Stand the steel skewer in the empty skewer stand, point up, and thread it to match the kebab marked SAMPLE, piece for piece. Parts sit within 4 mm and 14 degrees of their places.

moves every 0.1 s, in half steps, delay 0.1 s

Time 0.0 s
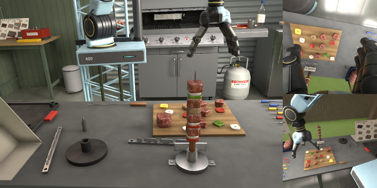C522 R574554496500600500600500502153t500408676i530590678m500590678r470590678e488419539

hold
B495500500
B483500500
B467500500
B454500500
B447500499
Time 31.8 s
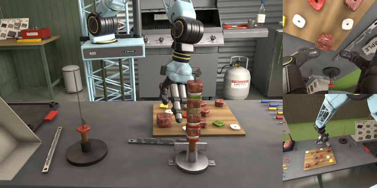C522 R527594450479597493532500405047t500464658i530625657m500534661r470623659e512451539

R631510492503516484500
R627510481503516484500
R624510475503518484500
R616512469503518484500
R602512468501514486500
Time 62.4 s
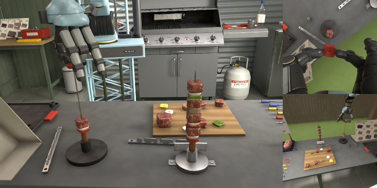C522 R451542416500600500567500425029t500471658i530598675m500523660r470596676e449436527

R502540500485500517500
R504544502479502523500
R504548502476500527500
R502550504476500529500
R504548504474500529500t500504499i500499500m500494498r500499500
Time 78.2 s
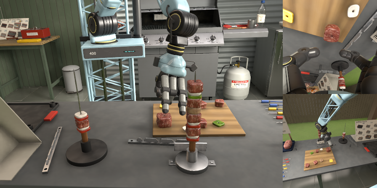C522 R520588456474596495518500402050t500462660i530625657m500535661r470624657e498443537

R613518559503524484500
R615516561501526484500
R611518559501526486500
R611518561501524486500
R611520561501524486500
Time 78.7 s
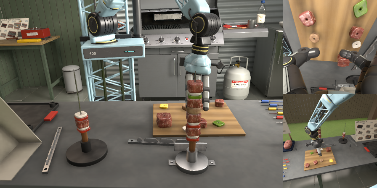C522 R549593472485599500496500400050t500462660i530625657m500535661r470624657e508446541

R611518559499524484500
R603516554499522486500
R589514549499520488500
R574514540499518490500
R560512532498514492500
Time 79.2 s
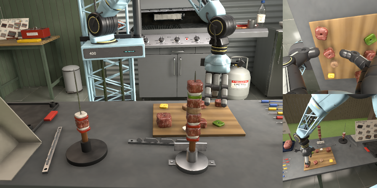C522 R576597486496600501476500403050t500462660i530625657m500535661r470624657e518450547

R541506520498508494500
hold
R502500502
hold
hold
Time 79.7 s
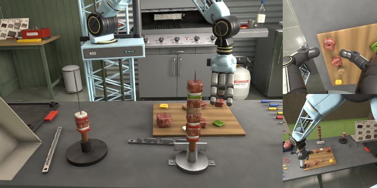C522 R583599489500600500471500404050t500462660i530625657m500535661r470624657e522451550

R498524500500502500500
R498550500
R500560500
R500548500
R498532502
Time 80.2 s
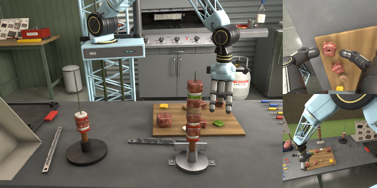C522 R583608489499600500470500405050t500462660i530625657m500535661r470624657e525456547

R500520500
R500510500
hold
hold
hold
Rt500502498m500498499
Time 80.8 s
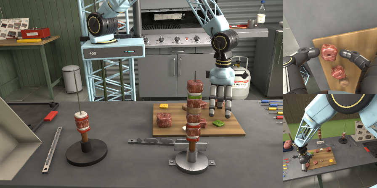C522 R583612489500600500470500405050t500462660i530625657m500535661r470624657e526459546

Rt500505498m500495499
hold
Rm500496499
Rm500495500
Rt500503500m500495500
Rt500506500m500495500
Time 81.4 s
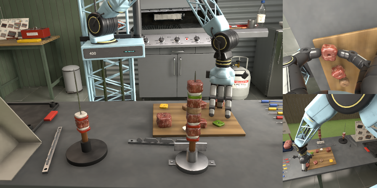C522 R583612489500600500470500405038t500467658i530625657m500528660r470624657e526459546

Rm500495500
Rt500501500i500499501m500498499r500499501
Rt500501499i500495504m500494497r500495505
Rt500502498i500493506r500493506
R500490500t500504498i500492506m500493497r500493506
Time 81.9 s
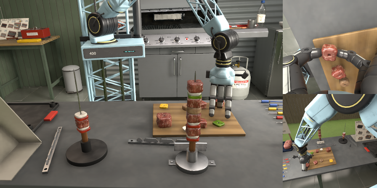C522 R583612489500600500470500405034t500469658i530622660m500526660r470622659e526459546

R498478500i500492506m500494498r500492506
R490464495i500492506r500492506
R479454489i500492505r500492506
R461444478500496500500i500492505r500492505
R444438469500490500500i500492505r500493505
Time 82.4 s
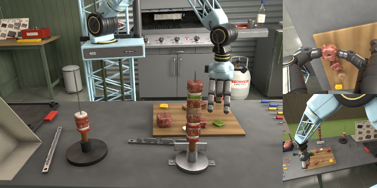C522 R580604488500600500470500405033t500469657i530609669m500525660r470610669e523454547

R424432458500482500500i500492505r500495503
R411430451500478500500i500492504r500496502
R403432446500476500500r500500499
R399434444500476500500i500496502r500498501
R397436444502476500500i500496502r500496502
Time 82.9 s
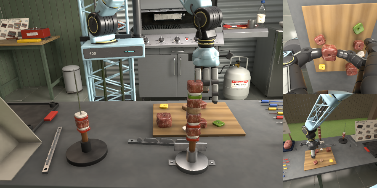C522 R559587476500600499487499401033t500469657i530598675m500525660r470604672e506442545

R397436444502476500500
R395438442500476502500
R395440442500476502500i500499500r500497501
R395444442500476502500
R395444440500476500500r500497501
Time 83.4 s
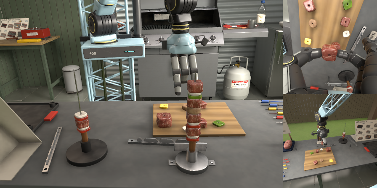C522 R529569460500600500512500401033t500469657i530594677m500525660r470597675e483432542

R395444442500476500500r500497501
R393444442500476500500
R393448442500476502500
R393448442500476502500
R391450442500476500500
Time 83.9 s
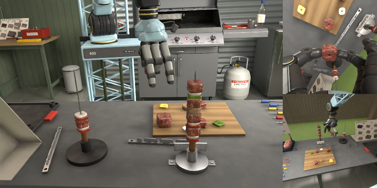C522 R505557446500600500531500405033t500469657i530594676m500525660r470595676e470429540

R391450440500476500500
R391454440500476502500
R391456442500476502500
R389458441500478500500
R391460442500478500500
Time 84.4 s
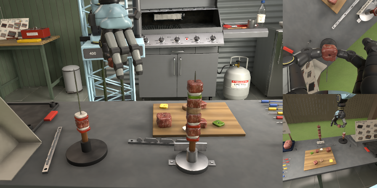C522 R473543429500600500553500415033t500469657i530594676m500525660r470595676e454430535

R403470446500480500500
R417478453500482500500
R430488462500486502500
R446496471498490502500
R471500484498494500500
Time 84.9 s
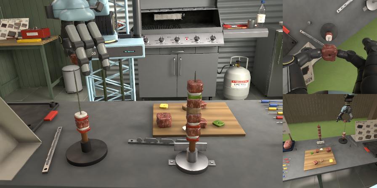C522 R454538418500600501565500424033t500469657i530594676m500525660r470595676e446434529

R490498495
hold
R500500500500500502500
hold
hold
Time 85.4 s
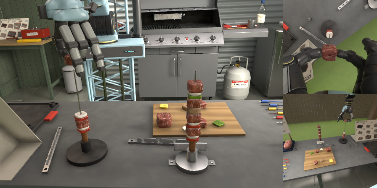C522 R451538417500600500566500425033t500469657i530594676m500525660r470595676e444435528

R502506502
R502514502
R502520502
R500526500
R500532500496500504500
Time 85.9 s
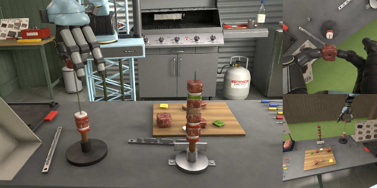C522 R452541417500600500566500425033t500469657i530594676m500525660r470595676e445436527

R500538500491500510500
R502542500483500519500
R502544500479500525500
R502546502476500527500
R500546502474500527500
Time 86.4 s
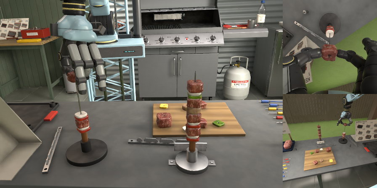C522 R451552417486598489566500425033t500469657i530594676m500525660r470595676e450435529

R500546500474500529500
R502546500476500529500
R502550500478500527500
R500554500481500523500
R500560502487498513500
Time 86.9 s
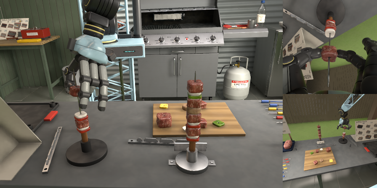C522 R450565416464588468566500425033t500470657i530594676m500525659r470595676e470436531

R500566500
R498552500498500502500
R498538500
R500520500
hold
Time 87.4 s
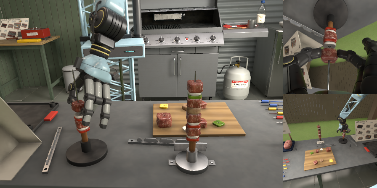C522 R450577416462586466566500425033t500470657i530594676m500525660r470595676e475441527

hold
hold
R500500500t500503499m500496499
Rt500501500m500498500
Rt500499500m500501500
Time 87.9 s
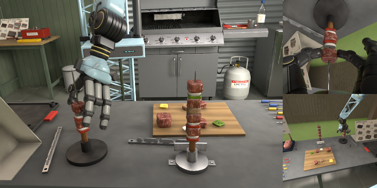C522 R450577416462586466566500425033t500470657i530594676m500526660r470595676e476441527

hold
Rt500499500
Rt500499500m500501500
Rt500496500m500503500
Rt500493502i500510495m500508500r500510495
Rt500493503i500519489m500508501r500519489
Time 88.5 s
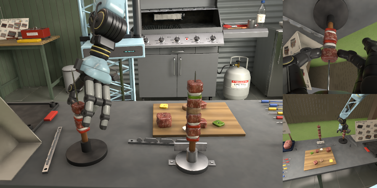C522 R450577416462586466566500425038t500467658i530594676m500528660r470595676e476441527

Rt500497501i500520488m500505501r500520488
R504500502i500518488r500518488
R519498515502500498500i500513491r500512491
R538498532504500496500i500508494r500508494
R559502548506500492500i500504497
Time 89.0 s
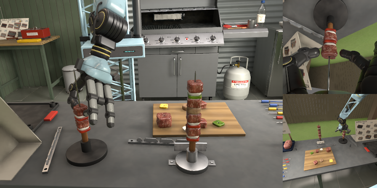C522 R452577417462586466566500425050t500462659i530621660m500535661r470620661e476441528

R577508557509498490500r500502498
R590514565511498489500
R602518574513498487500i500501499r500501499
R608520578513500487500r500504496
R610522578513500487500i500502498
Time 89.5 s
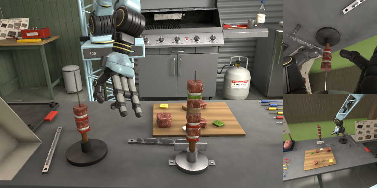C522 R472580433470591472567500426050t500462659i530623658m500535661r470621660e479436534

R610524578515498485500r500504497
R610526576515498485500
R608526576513498485500r500502498
R612528577513498487500
R612528577515500487500
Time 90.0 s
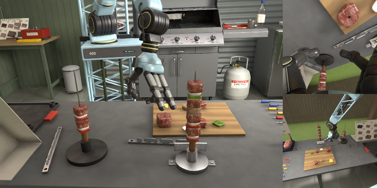C522 R501586453481597482568500427050t500462659i530623659m500535661r470625657e483434538

R610530574515500485500
R608530574513498485500
R606528574513498485500
R596526568513500487500
R585524557511500489500
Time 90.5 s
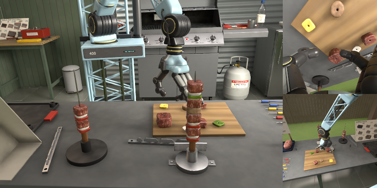C522 R530594473493599493569500428050t500462659i530623659m500535661r470625656e489437539

R567520546509498490500
R552514535506498492500
R527506518504500494500
R510502507
hold
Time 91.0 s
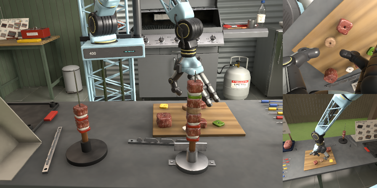C522 R546599484499600499569500428050t500462659i530623659m500535661r470625656e494440537

hold
R500530498
R502560498
R504568498
R502550500
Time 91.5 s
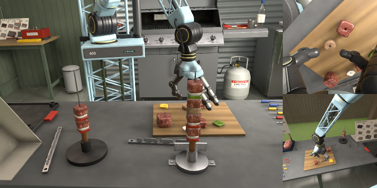C522 R546605484500600500569500428050t500462659i530623659m500535661r470625656e495444534

R500530502
R498522502
R500510500
hold
hold
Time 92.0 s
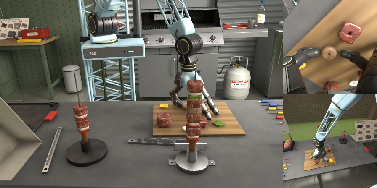C522 R546613484500600500569500428050t500462659i530623659m500535661r470625656e499449531

Rt500502499i500502498m500498499
Rt500505499m500495499
Rm500495499
hold
Rm500495500
Rt500505500m500495500
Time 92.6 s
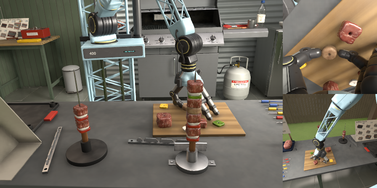C522 R546613484500600500569500428041t500467658i530622660m500531660r470625656e499449531

Rt500506500m500495500
Rt500502500m500499500
Rt500501499i500502498m500497498r500498502
Rt500502498i500498501m500493497r500493506
Ri500494505r500493506
R500490500t500503499i500492506r500492506
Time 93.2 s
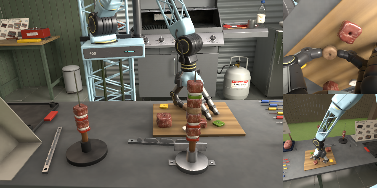C522 R546613484500600500569500428034t500469658i530620661m500527660r470623659e499449531

R498478500t500504499i500493505r500492506
R492464496i500495504r500492506
R482454491i500499501r500492505
R467442480r500492505
R452432469i500499500r500492505
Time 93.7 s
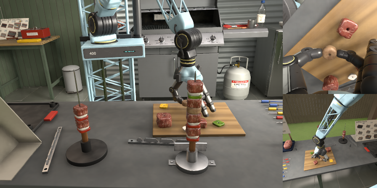C522 R545607483500600500569500428033t500470658i530609670m500526660r470610668e495444533

R434426458r500492505
R421424451r500493504
R413422445
R411422441500502500500
R411424439r500498501
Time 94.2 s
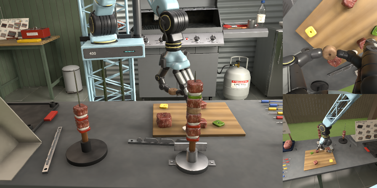C522 R528588472500600500569500428033t500470658i530602674m500526660r470599675e479434537

R409426439
R409428439502502502500
R408430437
R410430435
R408432435500502500500
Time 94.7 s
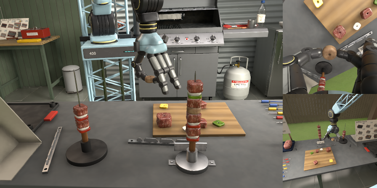C522 R504568456500600500568500427033t500470658i530602674m500526660r470598675e464428539

R408434433
R408436433
R408438431
R408440431
R406446428500502500500
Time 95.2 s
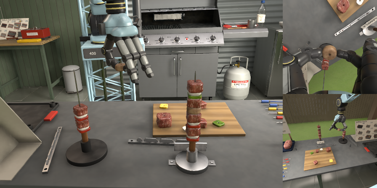C522 R480551439500600500568500426033t500470658i530602674m500526660r470598675e453428538

R406454430
R414464435
R423474443500502502500
R439486454
R450496465
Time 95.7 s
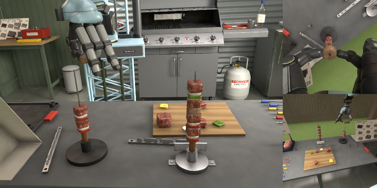C522 R456539421500600501566500425033t500470658i530602674m500526660r470598675e444434529

R473500480
R490502493
hold
hold
R500506500
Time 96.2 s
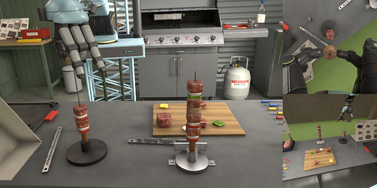C522 R451539417500600501566501425033t500470658i530602674m500526660r470598675e442436527

R502512500
R502520500
R500524500498500500500
R500532502494500506500
R500538502487500513500
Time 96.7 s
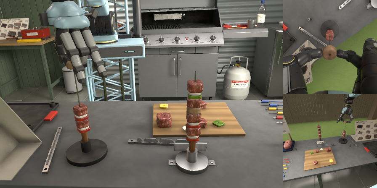C522 R451543417500600500566500425033t500470658i530602674m500526660r470598675e442437526

R502544500481500521500
R502546500476500527500
R500548500474500529500
R502546500474500529500
R500546500474500529500
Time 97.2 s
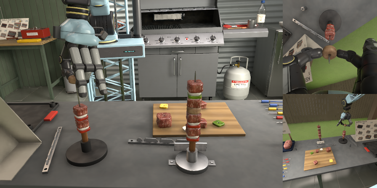C522 R451554416482597484566500425033t500470658i530602674m500526659r470598675e452434530

R502546500476500529500
R502550502481500523500
R502552502485500517500
R498546500489500511500
R500536500
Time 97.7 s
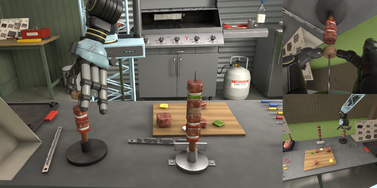C522 R450566416463587468566500425033t500470658i530602674m500526659r470598675e468436531

R500520500
R498508502500500500500
hold
hold
Rt500503499i500505497m500496499r500499500
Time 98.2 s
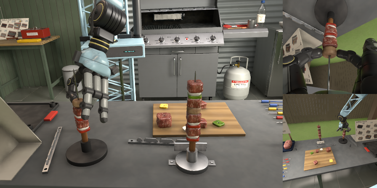C522 R450571416461586466566500425033t500470658i530602674m500526659r470598675e472438529

Rt500501500i500502499m500499500
Rt500499500i500501500m500501500r500501500
Ri500499500r500501500
Rt500499500
Rt500498500i500497502m500501500
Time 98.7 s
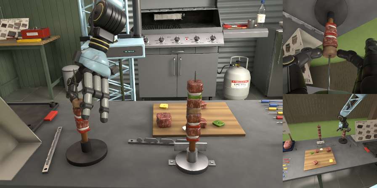C522 R450571416461586466566500425035t500469658i530602674m500527660r470598675e472438529

Rt500496500i500501500m500503500r500505497
Rt500493501i500510494m500508500r500512493
Rt500494502i500511493m500507501r500515490
Rt500497501i500515489r500516490
R502500502i500509493m500502501r500514489
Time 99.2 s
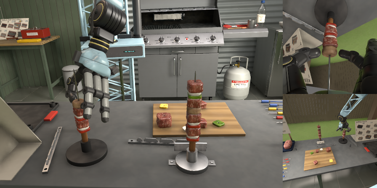C522 R450571416461586466566500425047t500463659i530609670m500534660r470608669e472438529

R517500513i500505496r500511492
R536500528i500505496
R560502542502498500500r500504497
R577506547502494498500i500505496
R593514551506488492500i500505496
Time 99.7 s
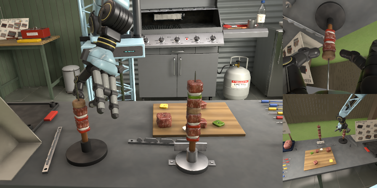C522 R457572421462586466567500425050t500463659i530615665m500535661r470624657e475436532

R605518552513480489500i500505496
R611524547517476487500i500505496
R616528541517476485500i500505495
R620534537517476485500i500504496
R620534535517474485500i500505496
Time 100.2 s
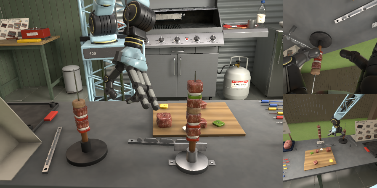C522 R484577434475592469578501438050t500463659i530621660m500535661r470625657e477434536

R621536529519474487500
R621538525519474487500i500504496
R623540523521474489500i500501499
R621538521521476489500
R621538517519476489500
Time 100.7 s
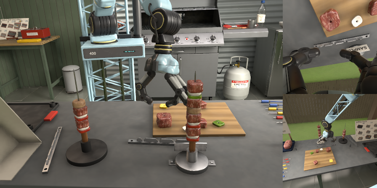C522 R519588443491598482591501459050t500463659i530625657m500536661r470625657e480443526

R617538515519476489500
R607534512519478491500
R594528509516482493500
R576522506512484495500
R558516505508488496500
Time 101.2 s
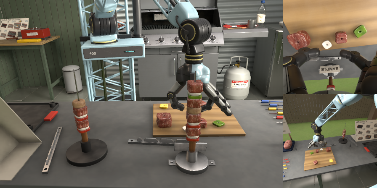C522 R545596446498600496597501476050t500463659i530625657m500536661r470625657e485455517

R532508502504494496500
R510502501502498498500
hold
hold
R502528504500504500500
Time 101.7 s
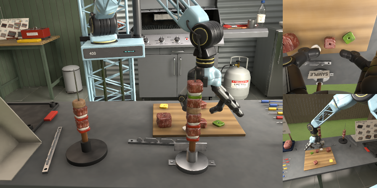C522 R553599447500600500598500482050t500463659i530625657m500536661r470625657e487461514

R502552508500508500500
R502562506
R500548502
R498532500
R500520500
